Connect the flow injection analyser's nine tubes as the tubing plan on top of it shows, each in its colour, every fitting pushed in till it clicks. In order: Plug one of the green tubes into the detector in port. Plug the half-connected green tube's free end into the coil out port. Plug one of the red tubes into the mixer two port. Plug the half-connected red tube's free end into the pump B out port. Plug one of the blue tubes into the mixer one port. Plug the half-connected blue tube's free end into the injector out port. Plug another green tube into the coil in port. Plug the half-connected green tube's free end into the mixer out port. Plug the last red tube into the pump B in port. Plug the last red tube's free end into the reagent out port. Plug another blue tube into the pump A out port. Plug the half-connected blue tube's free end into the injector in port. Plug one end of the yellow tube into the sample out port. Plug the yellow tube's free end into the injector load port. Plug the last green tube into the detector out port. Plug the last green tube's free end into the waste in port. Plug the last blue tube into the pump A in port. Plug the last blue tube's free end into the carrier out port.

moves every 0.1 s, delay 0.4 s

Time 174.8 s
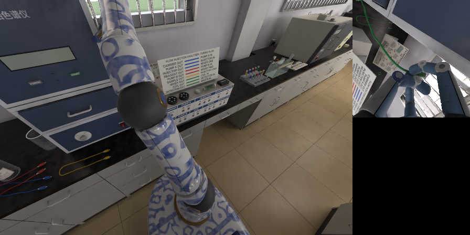C547 R438543403459567562463426555013t500529603i508500628m492500628e487544299 E470547

hold
hold
hold
hold
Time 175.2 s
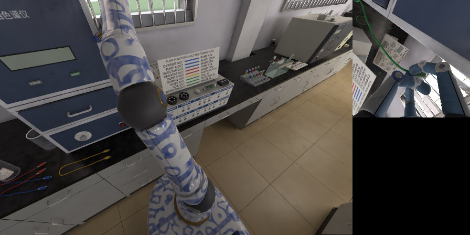C547 R438543403459567562463426555013t500529603i508500628m492500628e487544299 E470547

hold
hold
hold
hold
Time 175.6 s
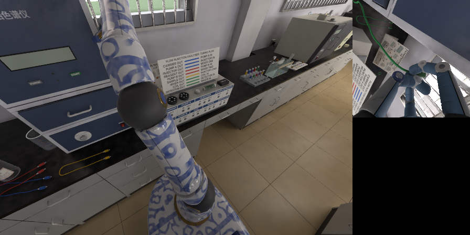C547 R438543403459567562463426555013t500529603i508500628m492500628e487544299 E470547

hold
hold
hold
hold
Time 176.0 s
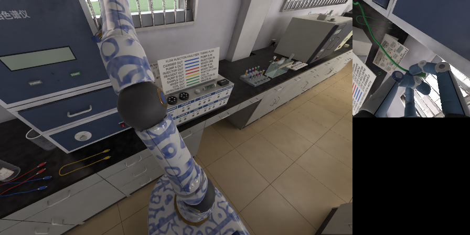C547 R438543403459567562463426555013t500529603i508500627m492500628e487544299 E470547

hold
hold
hold
hold
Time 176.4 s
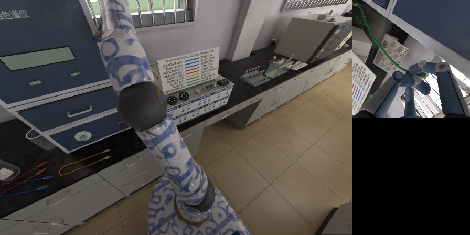C547 R438543403459567562463426555013t500528603i508500627m492500628e487544299 E470547

hold
hold
hold
hold
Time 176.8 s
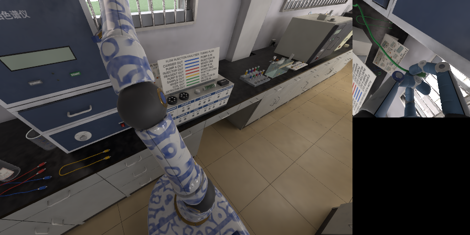C547 R438543403459567562463426555013t500529603i508500627m492500628e487544299 E470547

hold
hold
hold
hold
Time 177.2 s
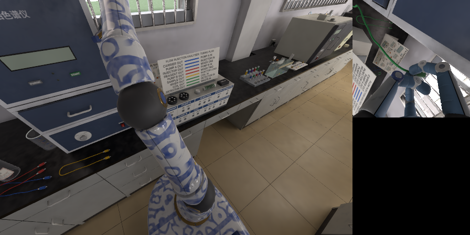C547 R438543403459567562463426555013t500529603i508500627m492500628e487544299 E470547

hold
hold
hold
hold
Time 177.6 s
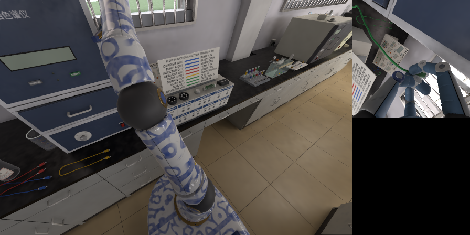C547 R438543403459567562463426555013t500529603i508500627m492500628e487544299 E470547

hold
hold
hold
hold
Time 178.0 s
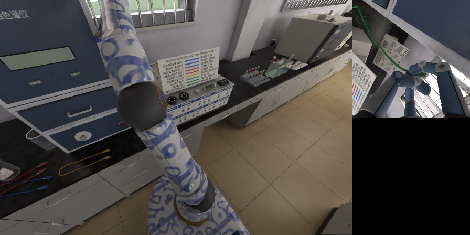C547 R438543403459567562463426555013t500529603i508500627m492500628e487544299 E470547

hold
hold
hold
hold
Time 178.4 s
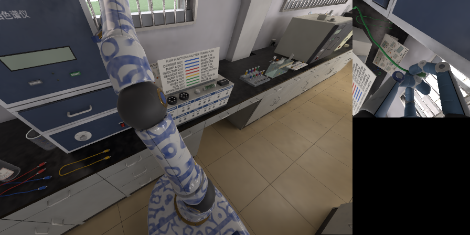C547 R438543403459567562463426555013t500528603i508500627m492500628e487544299 E470547

hold
hold
hold
hold
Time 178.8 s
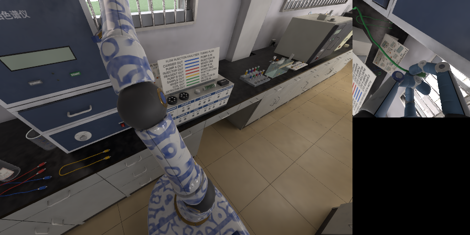C547 R438543403459567562463426555013t500529603i508500627m492500628e487544299 E470547

hold
hold
hold
hold
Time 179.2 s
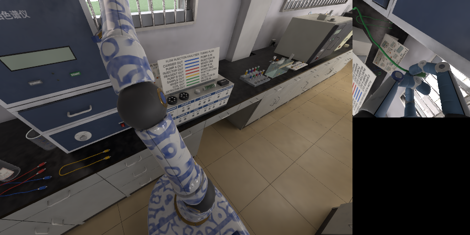C547 R438543403459567562463426555013t500529603i508500627m492500628e487544299 E470547

hold
hold
hold
hold
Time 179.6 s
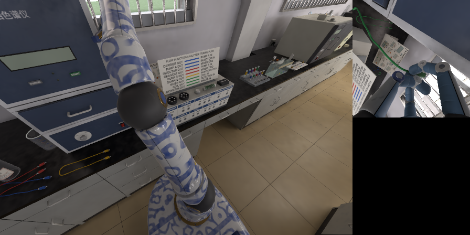C547 R438543403459567562463426555013t500529603i508500627m492500628e487544299 E470547

hold
hold
R500512500497500499500
R500525500494500497500
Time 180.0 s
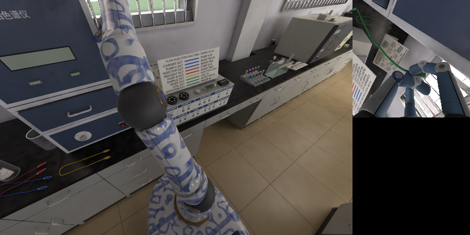C547 R438543403459567562463426555013t500529603i508500627m492500628e487544299 E470547

R504533499491500494500
R509535495489501493500
R516533490487502492500
R522530486486503491500
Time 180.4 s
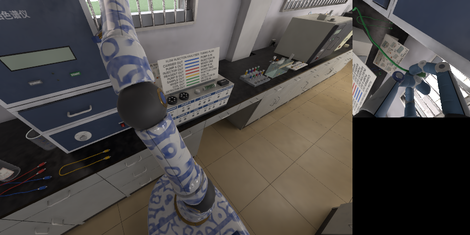C547 R438545403459568561463427557013t500528603i508500627m492500628e487544299 E470547

R526529484484503490500
R527528483483503490500
R527528484484503491500
R528529484486503492500e497500499
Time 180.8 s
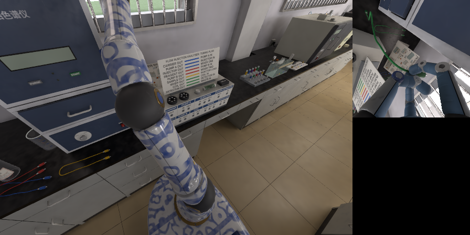C547 R441560400467580550457440567013t500529603i508500627m492500628e485545299 E470547

R529533485490503494500e501496489
R530537486494503496500e507491481
R533542486499503498500e517487474
R536547487502503500500e526484471
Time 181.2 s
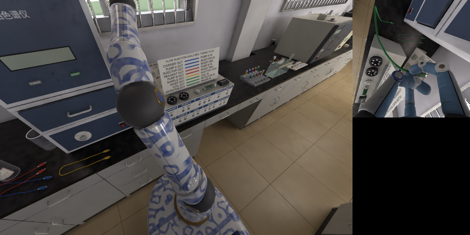C547 R453572393480593532453462580013t500529603i508500627m492500628e486545301 E470547

R536549487504503501500e531485475
R537550488504503502500e534486481
R538548491504503502500
R541546495504503501500
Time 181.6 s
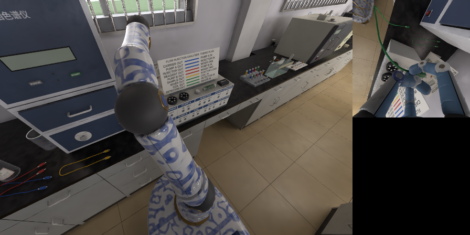C547 R466589387487596525455472585013t500529603i508500627m492500628e489541293 E470547

R547544502503501501500
R546538510504500501500
R547536516504500501500m514497488
R550535519504499501500t500500498i485501488
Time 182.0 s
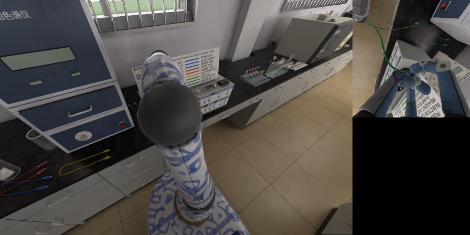C547 R479608383484594529459467585013t500529603i510500628m496501627e503536285 E470547

R552534519504498501500e490511539
R551534519504498502500e495514544
R551535519504499502500
R551534519504499501500
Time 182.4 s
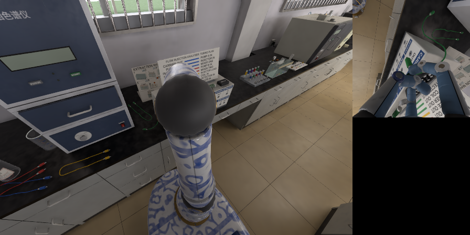C547 R500628386483592535461461583013t500528603i508499627m494504628e507536291 E470547

R550533518504499501500t500500501
R546530517504499502500t500500502
R538525515503499502500
R530519512503499501500e513519527
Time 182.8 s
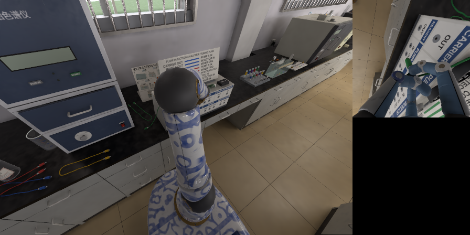C547 R521643394479590539459456580013t500529601i508499627m495504627e505541309 E470547

R516510507
R506503503t500500498i484500489
hold
hold
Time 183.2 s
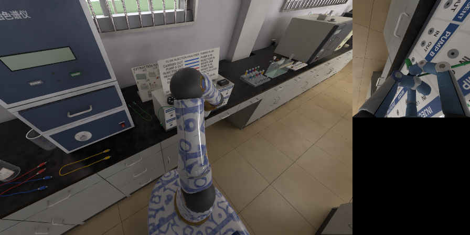C547 R540655401476588542459452577013t500529603i508499627m495504627e512550327 E470547

hold
hold
Rt500500501
Rt500500502
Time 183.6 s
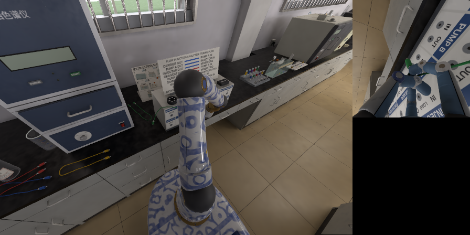C547 R544658403476587544458450576013t500529601i508499627m495504627e514553331 E470547

hold
hold
hold
Rt500500498
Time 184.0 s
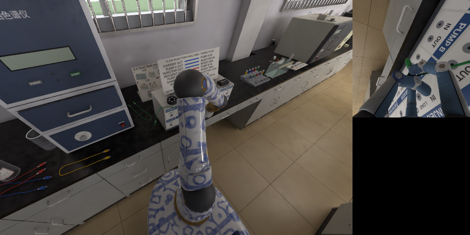C547 R544658403476587544458450576013t500529601i508499627m495504627e514553331 E470547

hold
hold
hold
hold
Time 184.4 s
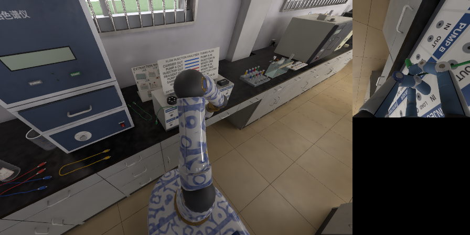C547 R544658403476587544458450576013t500528603i508499627m495504627e514553331 E470547

Rt500500501
Rt500500502
hold
hold
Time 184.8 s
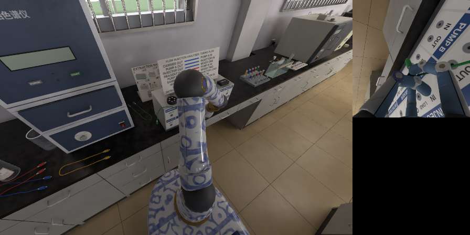C547 R544658403476587544458450576013t500529601i508499627m495504627e514553331 E470547

hold
Rt500500498
hold
hold
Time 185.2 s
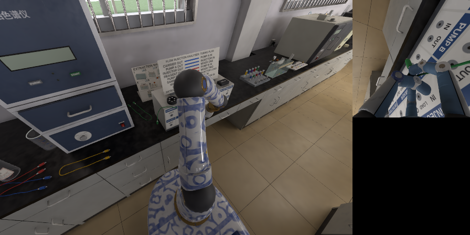C547 R544658403476587544458450576013t500529603i508499627m495504627e514553331 E470547

hold
Rt500500501
hold
hold
Rt500500501
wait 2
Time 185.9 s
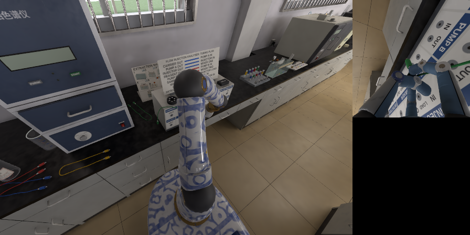C547 R544658403476587544458450576013t500529602i508499627m495504627e514553331 E470547

Rt500500499
Rt500499498
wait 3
Rt500501501
Rt500501502
hold
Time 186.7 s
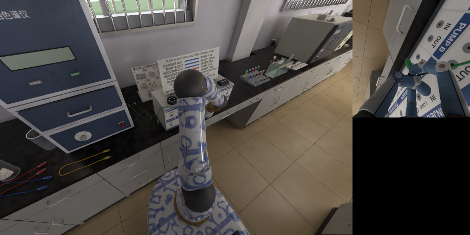C547 R544658403476587544458450576012t500528601i508499627m495504627e514553331 E470547

hold
hold
Rt500500499
Rt500499498
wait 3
Rt500501501
Rt500501502
hold
hold
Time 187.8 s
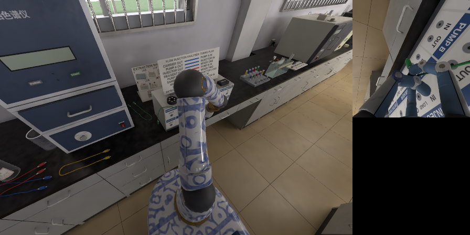C547 R544658403476587544458450576013t500528601i508499627m495504627e514553331 E470547

hold
Rt500499499
Rt500499498
hold
hold
hold
Rt500501501
Rt500501502
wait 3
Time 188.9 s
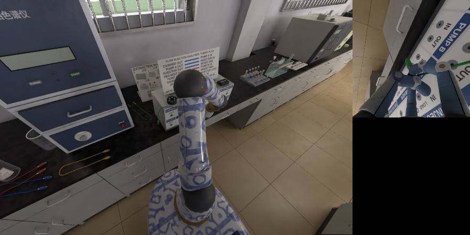C547 R544658403476587544458450576013t500529602i508499627m495504627e514553331 E470547

Rt500499499
Rt500499498
hold
hold
hold
Rt500501501
Rt500501502
hold
hold
hold
Rt500499499
Rt500499498
hold
hold
hold
Rt500501501
Rt500501502
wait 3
Rt500499499
Rt500499498
hold
hold
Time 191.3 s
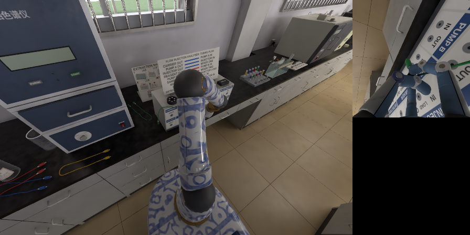C547 R544658403476587544458450576012t500528601i508499627m495504627e514553331 E470547

hold
Rt500500501
Rt500501502
hold
hold
hold
Rt500499499
Rt500499498
hold
hold
hold
Rt500500501
Rt500501502
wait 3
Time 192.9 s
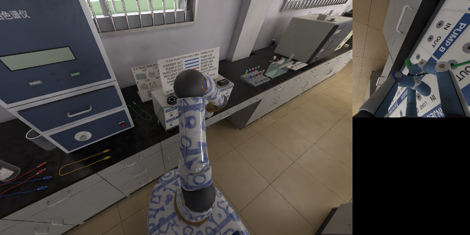C547 R544658403476587544458450576012t500528602i508499627m495504627e514553331 E470547

Rt500499498
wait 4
Rt500501501
Rt500501502
hold
hold
hold
Rt500500498
Rt500499498
hold
hold
hold
Rt500500501
Rt500501502
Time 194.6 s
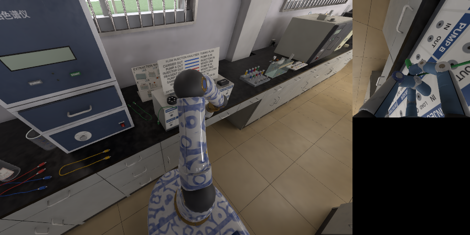C547 R544658403476587544458450576013t500528601i508499627m495504627e514553331 E470547

hold
hold
hold
Rt500500498
Rt500499498
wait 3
Rt500500501
Rt500501502
hold
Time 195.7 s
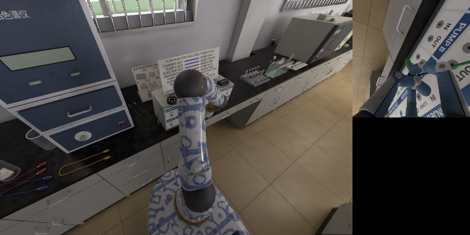C547 R544658403476587544458450576012t500528601i508499627m495504627e514553331 E470547

hold
hold
Rt500500498
Rt500499498
hold
hold
hold
Rt500500501
Rt500501502
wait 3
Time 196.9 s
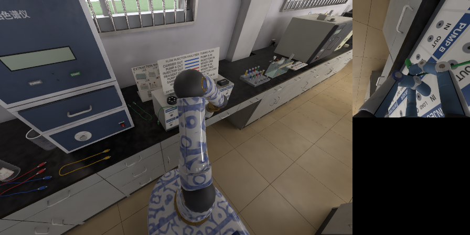C547 R544658403476587544458450576012t500528601i508499627m495504627e514553331 E470547

Rt500500498
Rt500499498
hold
hold
hold
Rt500500501
Rt500501502
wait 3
Rt500499498
hold
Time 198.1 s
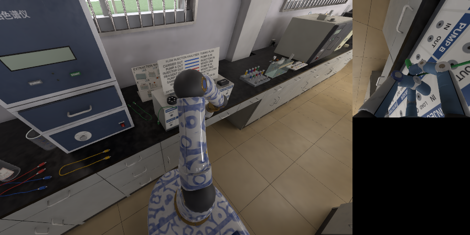C547 R544658403476587544458450576013t500528602i508499627m495504627e514553331 E470547

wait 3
Rt500501501
Rt500501502
Re509495496
Re518492492
R500500499e521491491
Rt500500498e520493491
Rt500499498e517495493
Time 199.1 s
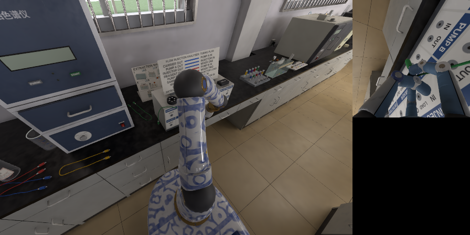C547 R544658403476587544458450576013t500528602i508499627m495504627e514553331 E470547

hold
hold
hold
Rt500500501
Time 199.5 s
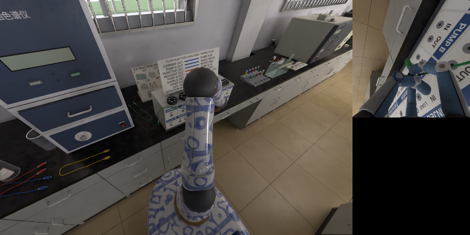C547 R544658403476587544459450576013t500529603i508499627m495504627e522550327 E470547

R497495498t500501502
R491487494
R485477490500499500500
R480469486
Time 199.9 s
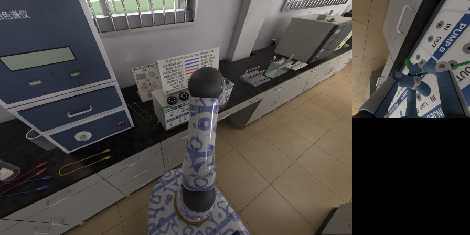C547 R544658403476587544458450576012t500528601i508499627m495504627e524549326 E470547

R476463484t500500498
R473460482500499500500
R472458481499498500500
R471458482
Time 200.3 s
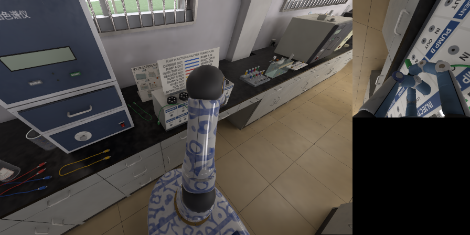C547 R539651400476587544458450576013t500529603i508499627m495504627e522546321 E470547

R469458485498499500500t500500501
R467458489497500499500
R465459494496501498500t500500502
R463461498494501498500t500500501
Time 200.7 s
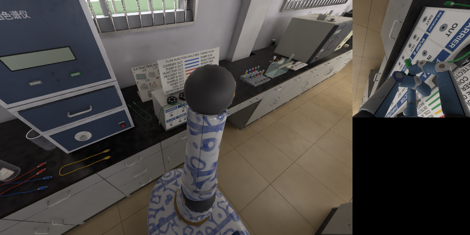C547 R529636393476586544457450575013t500529601i508499627m495504627e519537302 E470547

R461462502493502497500
R460462504492503497500
R458462505492503497500t500499499
R458462506492502496500t500499498
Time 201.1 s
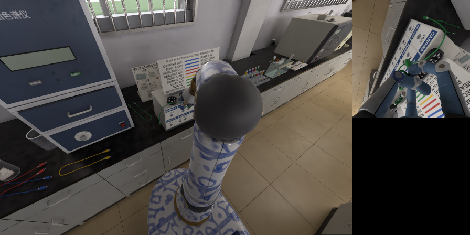C547 R514616387478589540457454577013t500529602i508499627m495504627e522534287 E470547

R459463506492502496500
R459464506492503497500
R459463506494503497500t500500501
R459464506496501498500
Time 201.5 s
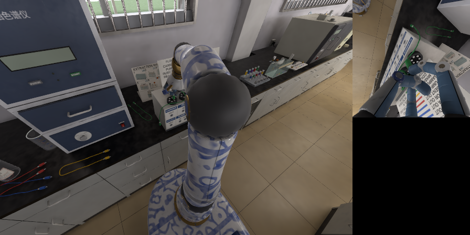C547 R497600388484594531458465584013t500528602i508499627m495504627e519534288 E470547

R459463507500500501500t500501502
R461464508505498504500
R461463508510497506500
R462463509515495508500
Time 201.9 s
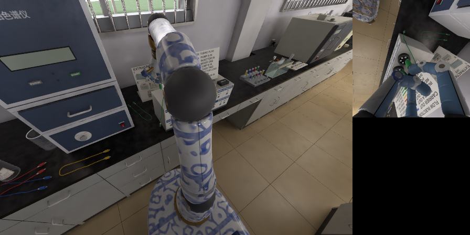C547 R482586390490597523460475588012t500528601i508499627m495504627e510537298 E470547

R462463510518494510500t500499499
R463462510519494511500t500499498
R464464509519494511500
R465466510518494510500
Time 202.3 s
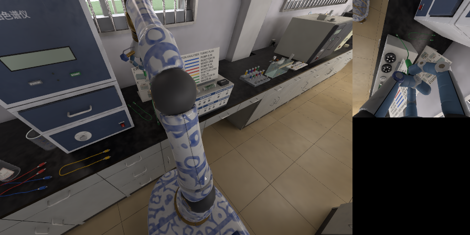C547 R463568393484594531459466585013t500529603i508499627m495504627e502540305 E470547

R471470508516495509500
R477477507513496507500t500500501
R485484505509497505500t500500502
hold
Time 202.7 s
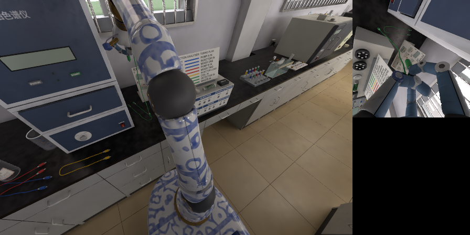C547 R447552397468580551460439569012t500528601i508499627m495504627e501540302 E470547

hold
hold
Rt500500499
R500500500501500500500t500500498
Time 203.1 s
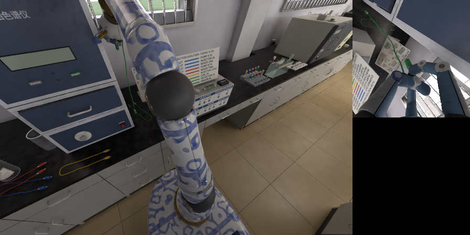C547 R438543400459568561462427556012t500528602i508499627m494504627e501539301 E470547

hold
hold
Rt500500501
hold
